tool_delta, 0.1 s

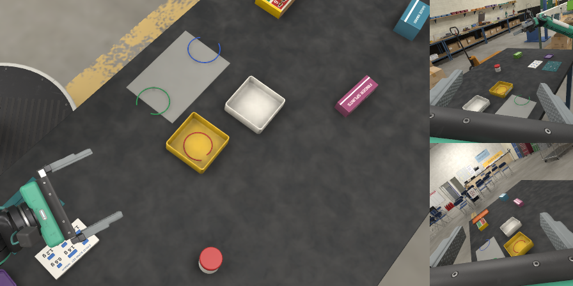R -107 938 332, 85 7 53, 46 40 -79, 110. L 4 893 990, 2 7 -100, -92 39 1, 110. Camera 1235, 9 91 41, 100 -10 0

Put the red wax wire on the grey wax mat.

R504499499 L505498500500500500500
